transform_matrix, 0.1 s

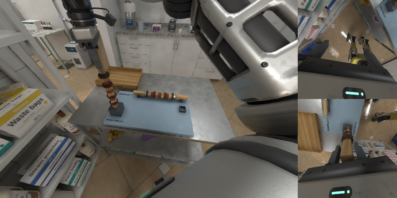R 540 -24 360, 0 0 -100, -97 23 0, 42. L 299 271 421, 0 0 -100, 0 -100 0, 110. Head -26 47. Camera 112 -35 545, 62 -30 -73, -44 -90 0
right matrix: -0.233 -0.973 0.000 0.540 -0.973 0.233 0.001 -0.024 -0.001 0.000 -1.000 0.360; gripper: 0.042
left matrix: 1.000 0.000 0.000 0.299 0.000 -1.000 0.000 0.271 0.000 0.000 -1.000 0.421; gripper: 0.110
head: -0.456 0.812

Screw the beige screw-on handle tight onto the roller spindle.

right matrix: -0.156 -0.988 0.000 0.540 -0.988 0.156 0.001 -0.024 -0.001 0.000 -1.000 0.359
